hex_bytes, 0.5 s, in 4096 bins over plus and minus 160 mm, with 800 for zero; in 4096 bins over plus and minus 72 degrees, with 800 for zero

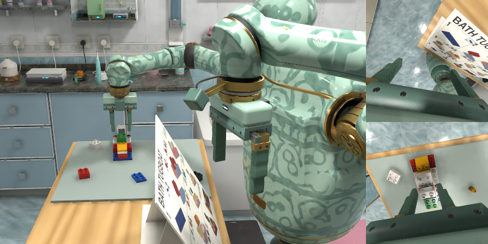R -213 526 1351, -1 100 1, 99 1 14, 44. L 87 304 601, 1 100 0, -39 1 92, 110. Base. Camera 619, 0 35 94, 100 0 0

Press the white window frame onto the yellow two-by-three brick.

8077FD843800800800CF6800800800800800800000800800800
